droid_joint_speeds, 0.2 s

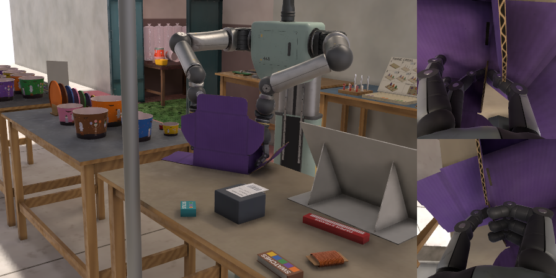R joints 90 24 -113 86 -63 1 63, 565 -123 50, 4 5 -100, 2 100 5, 0, tips 0 -1 145, 23 11 108, 0 12 108, -23 9 108. L joints 87 32 -113 104 -60 -20 80, 526 136 33, 24 -4 -97, -17 98 -8, 1, tips 0 10 145, 23 -78 145, 0 -9 147, -23 -77 145. Torso joints 784. Base. Camera 2152 1114 625, -78 -58 -25, -60 80 1

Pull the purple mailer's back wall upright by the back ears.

[0.00, 0.00, 0.00, 0.00, 0.00, 0.00, 0.00, 1.00, 0.000, 0.000, 0.000, 0.000, 0.000, 0.000, 0.000, 0.000, 0.000, 0.000, 0.005, 0.000, 0.00, 0.00, 0.00, 0.00, 0.00, 0.00, 0.00, 0.93, 0.000, 0.027, 0.000, 0.000, -0.014, -0.004, 0.000, -0.031, 0.002, 0.000, -0.016, -0.005, 0.000, 0.000, 0.000, 0.00]
